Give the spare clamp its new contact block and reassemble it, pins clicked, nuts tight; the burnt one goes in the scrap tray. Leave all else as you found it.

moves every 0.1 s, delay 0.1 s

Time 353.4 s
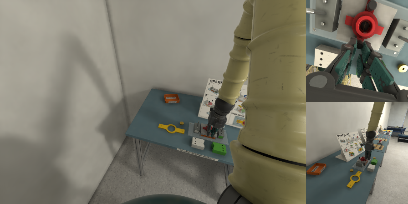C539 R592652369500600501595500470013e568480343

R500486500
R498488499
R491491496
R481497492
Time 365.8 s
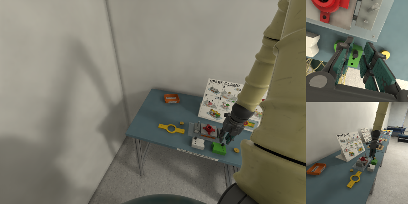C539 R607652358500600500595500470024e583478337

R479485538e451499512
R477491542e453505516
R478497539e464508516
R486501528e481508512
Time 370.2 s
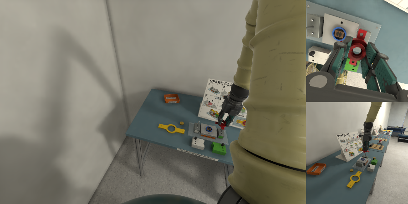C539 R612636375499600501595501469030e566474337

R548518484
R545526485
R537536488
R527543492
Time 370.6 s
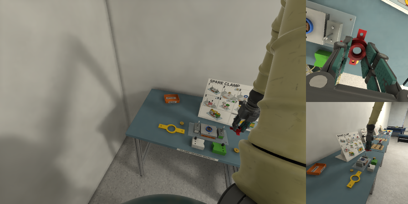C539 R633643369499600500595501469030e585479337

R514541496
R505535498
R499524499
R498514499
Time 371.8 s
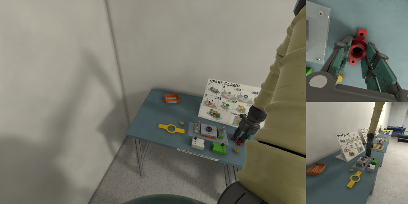C539 R640665366500600500595500469030e604495343

hold
R499499500
R499498500
R499494500
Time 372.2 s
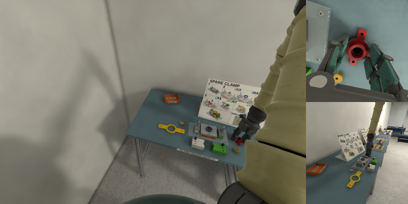C539 R640665366500600500595500469045e604495343

R500490500
R500486499
R499484499
R498478500
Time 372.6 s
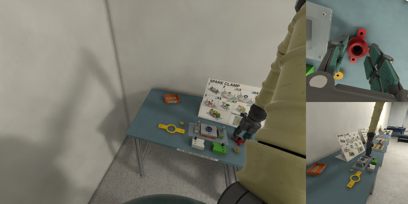C539 R640661366500600500595500469045e602492342

R497471501500503500506e475482494
R487464503500512500500e459478498
R475462506500523500500e444479503
R465471510499534500500e435487511
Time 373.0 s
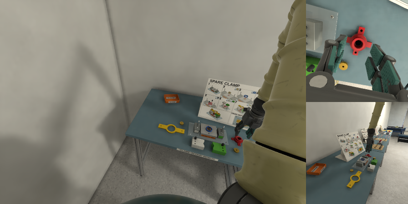C539 R638650367500600501593501462051e591484340

R458484513499541500500e432499518
R455496514500544500500e432507522
R455504514500544501500e434514522
R455509513500544501500
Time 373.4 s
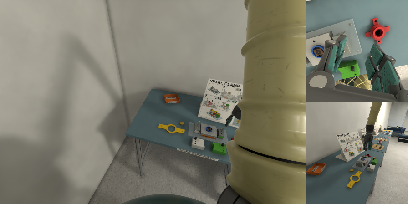C539 R622641372501600500557500418051e563482346

R456511514500543501500
R459514513500541501500
R464516511500537501500
R474515507500526500500
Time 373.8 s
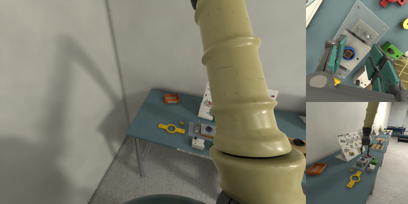C539 R603646378500600500497500400051e536491354

R485511504500515500500e483512507
R494505501501507501500e495506504
Re501501501
R500500499
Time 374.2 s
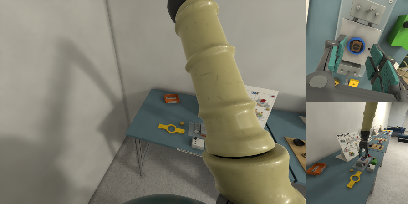C539 R596651381500600500470500405051e526497357

hold
R499501500
R500508501
R501515501
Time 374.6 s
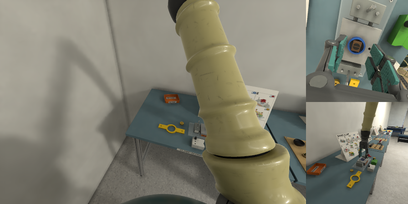C539 R596651381500600500469500405051e527497357

R502517501
R501514500
R499507499
R499501500
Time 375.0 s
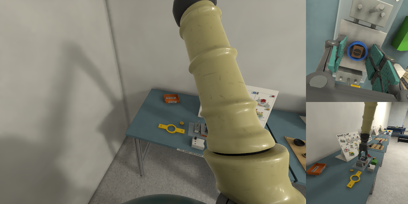C539 R596658381500600500470500405051e531501360

hold
R500500500500500500481
hold
hold
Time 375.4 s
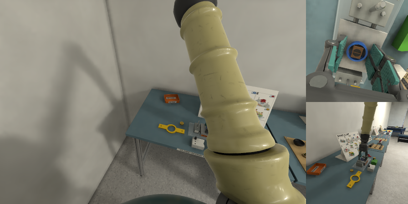C539 R596658381500600500470500405050e531501361

hold
hold
hold
R500498500500500500490
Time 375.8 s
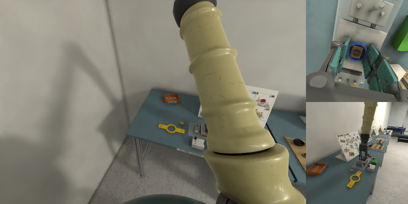C539 R596658381500600500470500405038e531501361

R500494501
R500488500
R499482500
R498476501
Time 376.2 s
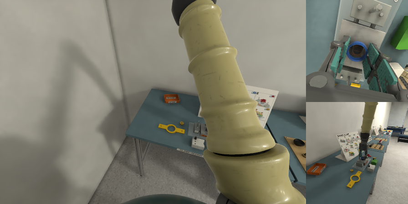C539 R596654381500600500470500405038e530499359

R496471506
R488471518e467497488
R480477531
R474493539
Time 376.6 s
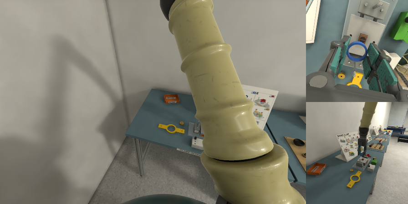C539 R592643387500600500469500405038e521495354

R473509542
R475522541e482527514
R476527539e486530516
R477532535
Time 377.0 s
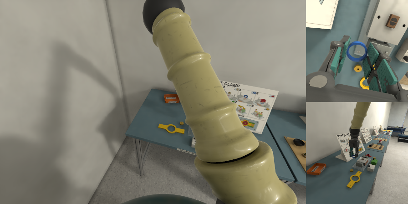C539 R581647404500600499470499405038e509504356

R480535531
R486535522
R491531513
R496522505e502515509
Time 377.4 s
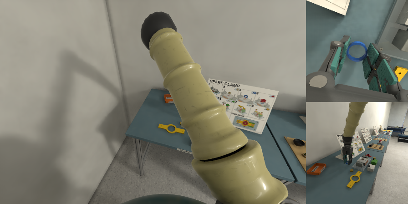C539 R574662415500600499470499405038e507517363

R499514501
R499508500
R500505500
R500503499
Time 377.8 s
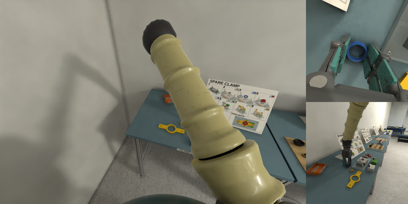C539 R573667417500600500470500405038e507522366

R500501499
hold
hold
R500500500500500500512
hold
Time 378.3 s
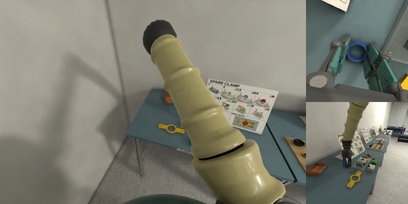C539 R573668416500600500470500405038e508522367

hold
hold
R500497499
R500493499
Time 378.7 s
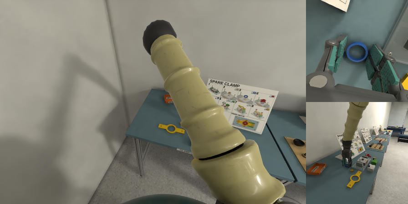C539 R573668416500600500470500405050e508523367

R499488500
R499485500
R501481498
R503475495
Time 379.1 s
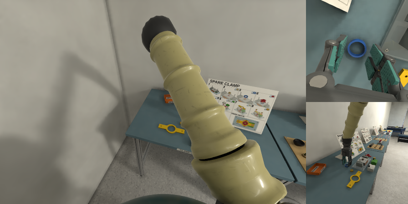C539 R573663416500600500470500405050e507520365

R507469488500500500482e496479486
R514463477e499473483
R520465466e505469482
R525470460e512469484
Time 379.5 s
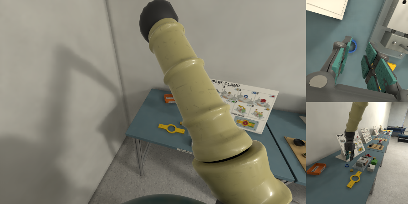C539 R578649409500600501470501405032e506510359

R528480457e517473487
R529488455e522477491
R527500456
R524514461
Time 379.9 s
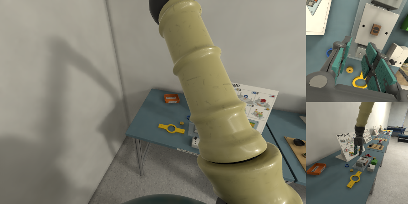C539 R589641391500600501470501405032e514498353

R517522472
R509521486
R502514496
Re498506504
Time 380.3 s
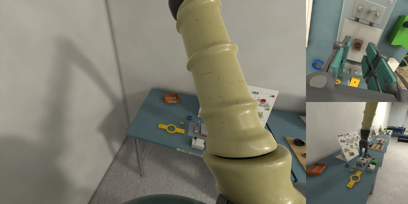C539 R596650381500600500470500405032e526496355

R499500499
hold
hold
hold
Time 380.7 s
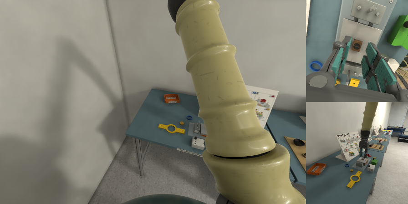C539 R596650381500600500470500405032e526497357

R499508500
R499516500
R500519500
R501515500
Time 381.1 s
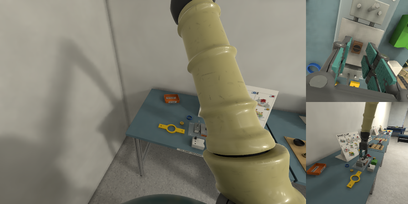C539 R596654381500600500470500405032e529499358

R500507500
R499501499
hold
R500500500500500500482
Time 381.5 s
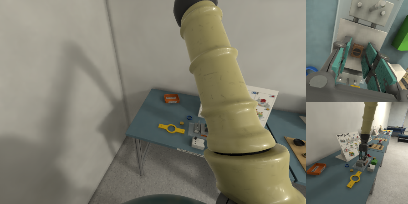C539 R596658381500600500470500405032e531500360

hold
hold
hold
hold
R500500500500500500492
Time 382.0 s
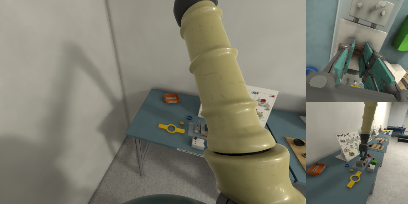C539 R596658381500600500470500405020e531500360

hold
hold
R500497500
R500493500
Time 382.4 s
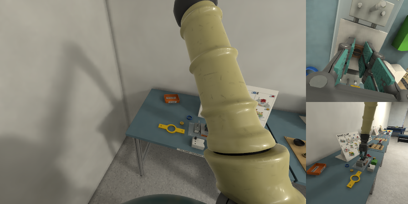C539 R596657381500600500470500405019e531500360

R500488500
R499485502
R493487511e480500496
R486492522
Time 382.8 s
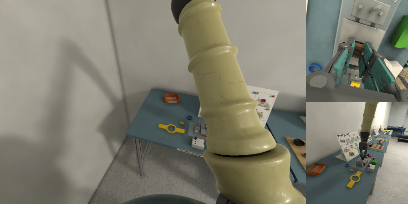C539 R595652382500600500470500405019e529498358

R480496535
R477498542
R476499544e471520504
R475500545
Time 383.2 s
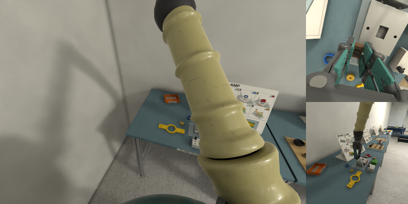C539 R587651397500600500470500405019e517503358

R474500546
R475500546
R475501545e482521506
R475501545e484522506
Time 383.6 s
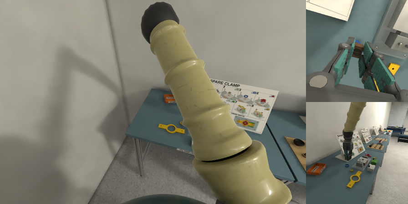C539 R576651417500600499470499405019e507512360

R475501545e488521506
R475500545e491521507
R476501545e493522508
R476501546
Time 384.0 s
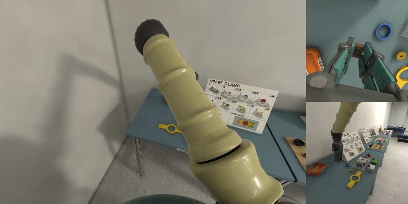C539 R565651437500600499470499405019e501522363

R476501546
R476501545
R476501545e501526511
R476501545e502528511
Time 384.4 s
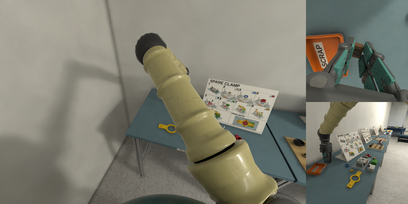C539 R554652456500600499470499405019e500532367

R477501542
R480501537
R486500527
R492500517
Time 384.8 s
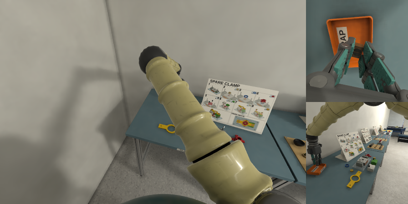C539 R545653473501600499470499405019e502544372

R497500508
hold
hold
hold
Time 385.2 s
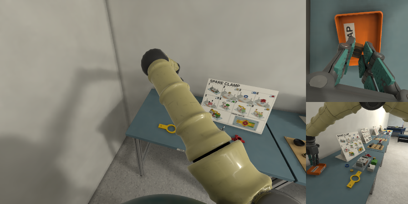C539 R543653476500600500470500405019e504547374

hold
R500506500
R499513500
R499518500
R500518500e499513502
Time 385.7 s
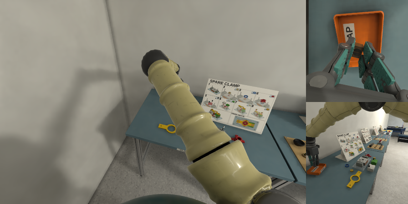C539 R543656477500600500470500405019e504548374

R500515499
R500511499
R500506499
R500505499
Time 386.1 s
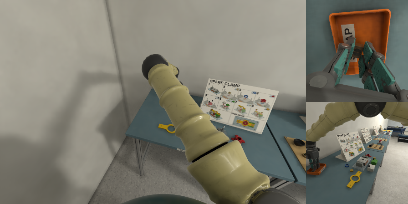C539 R543662477500600500470500405019e504553375

hold
R500501500
hold
hold
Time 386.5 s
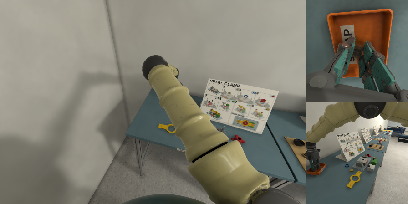C539 R543664477500600500470500405019e505553376

R499499499500500500513
hold
hold
R500500500
R500499500
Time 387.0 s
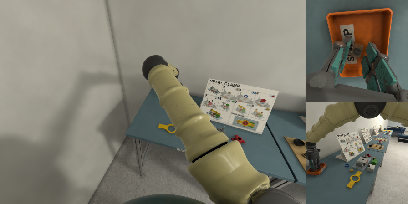C539 R543664477500600500470500405033e505553376

R500495500
R500490499
R500486499
R500485499500500499500
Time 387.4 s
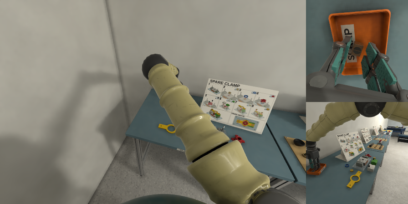C539 R543661476500600500470500405033e504552375

R503485498499501496500
R507486496498502493540
R511483494496503490540
R514480492495503487540
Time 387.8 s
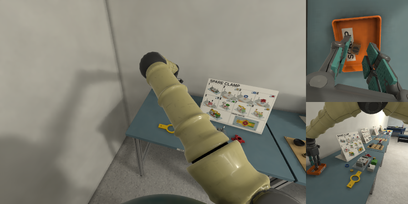C539 R546655475507600498468500405045e502550374

R516478492495503486540
R515477492495504485529e484511495
R516477492494504485500e486514496
R516477491494504486500
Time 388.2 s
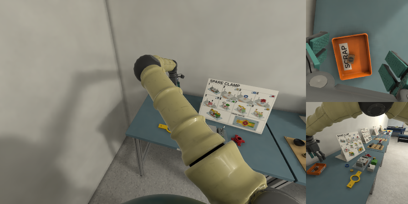C539 R552645472527596490463501407106e496552372

R519473490495504490500
R520469489497505494500
R517474490499504497500
R511483493
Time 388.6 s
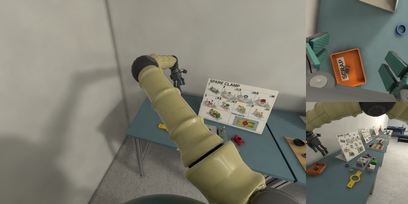C539 R560634468537591483457500410106e494552370

R505493497499501499500
R501497500
hold
hold
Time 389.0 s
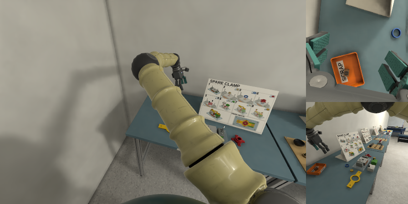C539 R562631467538591482456500410106e494550370

hold
hold
R500500499
R501500498 B501500500
R502499497 B502500500
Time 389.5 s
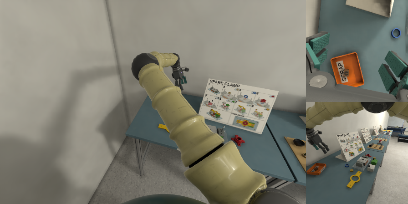C539 R562631467538591481456500410106e494550370

R502499497 B503500501
R501500496 B504500501
R502500495 B506500501
R504499493 B507500502
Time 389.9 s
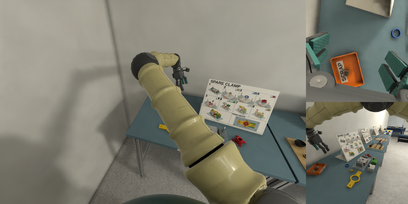C539 R563631466538591481456500410106e494549370

R504499493 B507500502
R505500491500501500500 B508500502
R507500489 B510500502
R508500489 B511500502
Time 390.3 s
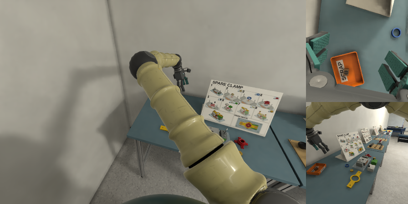C539 R565631462538591481455500410106e493547369

R508500489e496497497 B511500503
R509499488500501500500e496498497 B512500503
R509498487e496497497 B513500503
R510499486 B513500503
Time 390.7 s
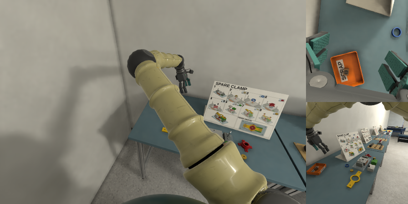C539 R569631458537591481455500411106e491545367

R510500485 B514500503
R511500484500501500500 B515500504
R511500484 B515500504
R511500484 B516500504
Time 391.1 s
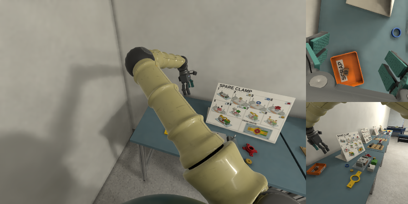C539 R574631451537591481454500411106e490543366

R512499483499501500500 B517500504
R512499483 B517500504
R513500482500501500500 B517500504
R513499482e497496497 B517500504
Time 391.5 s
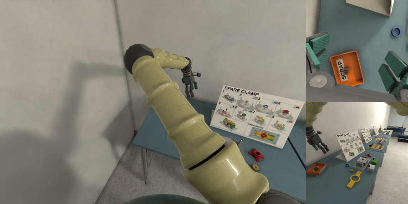C539 R579631444537591480453500412106e489540365

R513499482500501499500 B517500504
R513499482 B517500504
R513499481499501500500 B517500504
R513499481 B518500505
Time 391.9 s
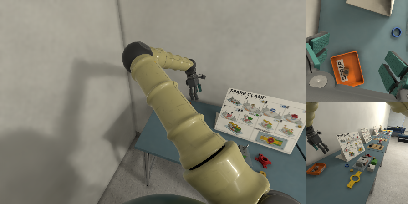C539 R585631437537591480452501412106e488538363

R512500482500501500500 B518500505
R511500483 B517500504
R513499482500501500500 B516500504
R514498481500501500500 B516500504
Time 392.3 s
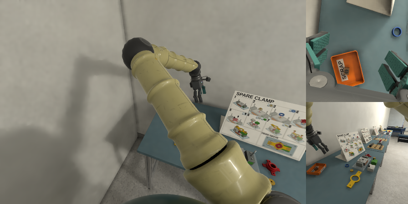C539 R590631429536591480451500413106e489534362

R512499482e500498499 B516500504
R510500484 B516500504
R510500484500501499500 B515500504
R511499484 B514500504
